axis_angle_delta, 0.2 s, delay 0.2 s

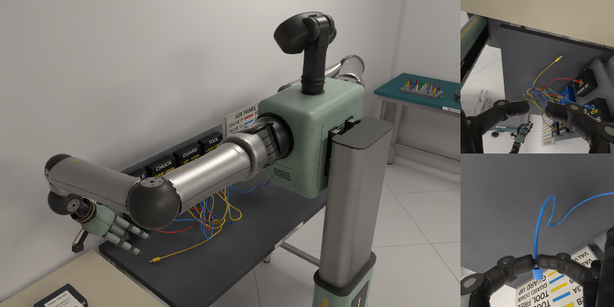R 407 -347 193, 23 -9 -97, 61 79 7, 1, tips 0 -12 129, 23 89 140, 0 7 131, -23 78 145. L 345 499 330, 8 -55 -83, 99 15 0, 17, tips 0 18 128, 23 -100 131, 0 -16 131, -23 -100 131. Base. Camera -517 976 1077, 59 -65 -47, -75 -66 -2

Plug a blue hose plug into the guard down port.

right position: 1.6 9.7 4.7; rotation: 0.03 0.07 1.00 20.0; gripper: 0.0; thumb: 0.0 0.9 -0.6; index: 0.0 0.1 -0.1; middle: 0.0 -1.4 -0.9; ring: 0.0 0.0 0.0
left position: 0.0 0.0 0.0; rotation: -0.98 -0.19 -0.05 0.1; gripper: 1.7; thumb: 0.0 0.0 0.0; index: 0.0 -0.3 -0.3; middle: 0.0 -0.1 0.0; ring: 0.0 -0.3 -0.3
base: 0.0 0.0 0.0
